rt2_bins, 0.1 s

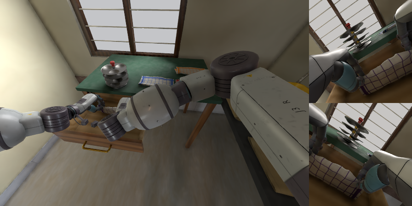R 646 213 749, 45 2 -90, 90 -1 45, 0, tips 20 51 153, 29 69 154, 5 64 153. L 654 402 749, 45 -4 -89, -89 2 -45, 0, tips 23 -53 151, 30 -71 154, 6 -77 152. Base. Head 7 46. Camera 256 10 1237, 69 8 -72, 12 -99 0

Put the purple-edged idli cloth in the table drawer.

0 123 128 124 128 132 128 255 128 128 128 128 128 128 128 128 128 122 128 123 128 132 128 255 128 128 128 128 128 128 128 128 128 128 128 128 128 128
